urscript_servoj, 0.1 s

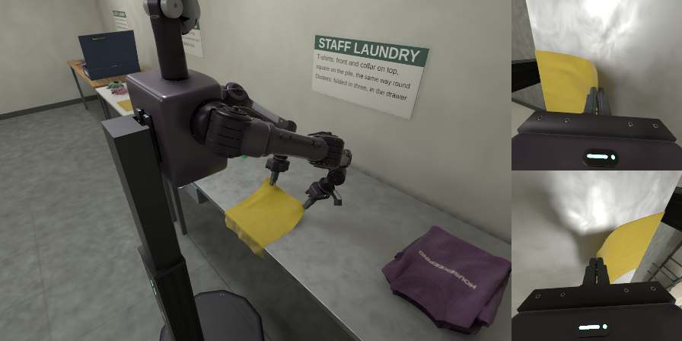R joints 68 18 -107 46 -61 31 35, 495 -108 883, -31 42 -85, -94 1 34, 2. L joints 76 1 -131 42 -65 34 46, 495 119 883, -34 0 -94, 94 -1 -34, 2. Torso joints 901. Base. Camera -244 -774 1693, 49 69 -54, 80 -60 -4
servoj([1.1848, 0.3200, -1.8607, 0.8082, -1.0722, 0.5463, 0.6128]) # right
rq_move(251) # right
servoj([1.3296, 0.0214, -2.2915, 0.7278, -1.1268, 0.5900, 0.7946]) # left
rq_move(250) # left
set_torso([0.901])
set_base([0.000, 0.000, 0.0000])

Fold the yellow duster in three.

servoj([1.1842, 0.3526, -1.8390, 0.8596, -1.0453, 0.4961, 0.6212]) # right
rq_move(248) # right
servoj([1.3449, 0.0620, -2.2558, 0.7969, -1.1068, 0.5154, 0.8215]) # left
rq_move(246) # left
set_base([0.000, 0.000, 0.0003])
